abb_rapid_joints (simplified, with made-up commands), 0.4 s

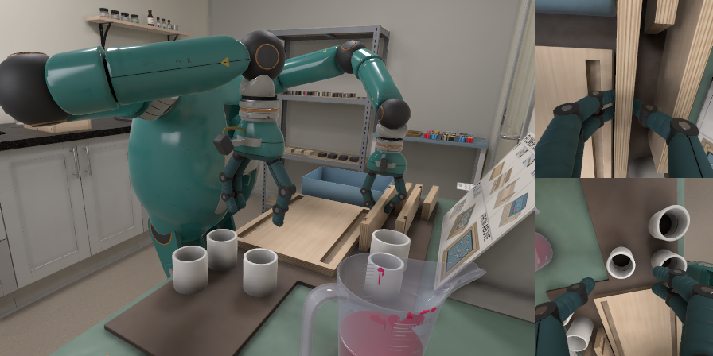R joints 53 85 -30 118 97 -100 -124, 374 -348 1010, -1 0 -100, -99 17 1, 71, tips 0 -45 145, 12 43 146, -12 43 146. L joints 115 32 -115 79 -61 60 55, 509 51 911, 0 1 -100, 100 -2 0, 11, tips 0 15 144, 12 -13 146, -12 -13 146. Torso joints 480. Base. Camera 631 -789 1214, -46 84 -28, 87 48 3
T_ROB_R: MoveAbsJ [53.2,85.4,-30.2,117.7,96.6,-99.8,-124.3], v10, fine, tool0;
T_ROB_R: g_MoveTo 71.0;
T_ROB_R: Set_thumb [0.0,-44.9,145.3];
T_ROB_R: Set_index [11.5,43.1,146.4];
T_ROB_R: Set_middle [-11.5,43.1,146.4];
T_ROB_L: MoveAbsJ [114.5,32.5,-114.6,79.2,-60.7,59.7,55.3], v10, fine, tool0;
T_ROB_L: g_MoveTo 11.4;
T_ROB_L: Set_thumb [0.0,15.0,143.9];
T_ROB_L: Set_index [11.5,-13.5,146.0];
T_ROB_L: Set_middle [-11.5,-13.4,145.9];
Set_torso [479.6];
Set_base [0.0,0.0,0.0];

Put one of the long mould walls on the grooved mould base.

T_ROB_R: MoveAbsJ [53.0,85.2,-30.5,117.5,96.4,-99.7,-124.4], v10, fine, tool0;
T_ROB_R: g_MoveTo 71.4;
T_ROB_R: Set_thumb [0.0,-45.3,145.8];
T_ROB_R: Set_index [11.5,43.5,146.4];
T_ROB_R: Set_middle [-11.5,43.5,146.4];
T_ROB_L: MoveAbsJ [119.3,34.6,-113.1,79.5,-57.0,64.5,53.7], v150, fine, tool0;
T_ROB_L: g_MoveTo 0.4;
T_ROB_L: Set_thumb [0.0,-14.0,127.9];
T_ROB_L: Set_index [11.5,10.7,133.8];
T_ROB_L: Set_middle [-11.5,9.8,133.8];
Set_torso [480.9];
